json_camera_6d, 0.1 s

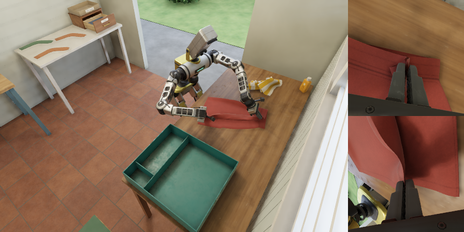R 222 -6 1509, 23 5 97, -20 98 0, 2. L 638 7 1479, 65 67 35, -40 69 -60, 6. Base. Camera 1180, -5 -67 -74
{"right": {"position": [0.222, -0.006, 1.509], "rotation": [0.954, 0.191, -0.231, -0.197, 0.980, -0.005], "gripper": 0.002}, "left": {"position": [0.638, 0.007, 1.479], "rotation": [0.650, -0.249, -0.718, -0.396, 0.695, -0.600], "gripper": 0.006}, "base": [0.000, 0.000, 0.000]}

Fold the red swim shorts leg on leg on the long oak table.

{"right": {"position": [0.217, 0.003, 1.505], "rotation": [0.937, 0.222, -0.268, -0.231, 0.973, -0.001], "gripper": 0.000}, "left": {"position": [0.637, 0.010, 1.479], "rotation": [0.654, -0.256, -0.712, -0.384, 0.698, -0.604], "gripper": 0.007}, "base": [0.000, 0.000, 0.000]}
